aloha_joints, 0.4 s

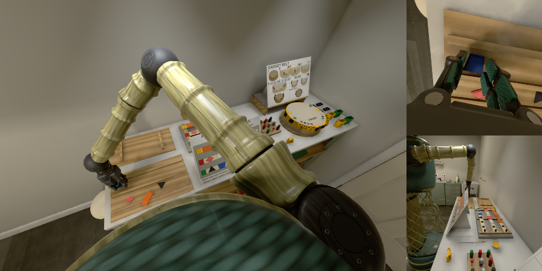R joints 103 -8 46 94 -75 -45 -78, 601 224 45, -1 0 -100, -20 -98 0, 39. Torso joints 824. Base. Head -27 50. Camera 120 -34 818, 58 -29 -76, -45 -89 0
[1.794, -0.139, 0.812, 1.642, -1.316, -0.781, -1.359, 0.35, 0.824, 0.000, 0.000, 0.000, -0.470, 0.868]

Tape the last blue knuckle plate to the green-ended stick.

[1.882, -0.002, 0.812, 1.781, -1.330, -0.785, -1.393, 0.34, 0.824, 0.000, 0.000, 0.000, -0.470, 0.868]
